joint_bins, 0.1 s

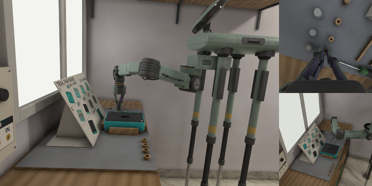R joints -43 104 93 113 78 82 2, 670 -105 804, 0 0 -100, 94 33 0, 7. Torso joints 586. Base. Camera 600 1152 1144, -5 -98 -19, -100 4 6

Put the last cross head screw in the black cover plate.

126 134 122 127 121 132 118 0 128 128 128 128
